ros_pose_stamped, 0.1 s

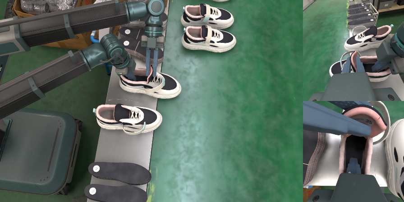R 652 246 39, 23 -2 -97, -6 -100 0, 0. L 728 240 122, 4 -78 -62, -100 0 -6, 14. Camera 789 -225 1087, -4 34 -94, 99 12 0
right_pose: {position: {x: 0.6525, y: 0.2455, z: 0.0394}, orientation: {x: 0.993, y: -0.029, z: 0.118, w: 0.004}}
right_gripper: {position: 0.0000}
left_pose: {position: {x: 0.7278, y: 0.2403, z: 0.1217}, orientation: {x: 0.628, y: -0.647, z: 0.324, w: 0.287}}
left_gripper: {position: 0.0139}

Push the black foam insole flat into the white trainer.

right_pose: {position: {x: 0.6525, y: 0.2455, z: 0.0377}, orientation: {x: 0.994, y: -0.029, z: 0.102, w: 0.002}}
left_pose: {position: {x: 0.7278, y: 0.2403, z: 0.1218}, orientation: {x: 0.628, y: -0.647, z: 0.324, w: 0.288}}
left_gripper: {position: 0.0097}
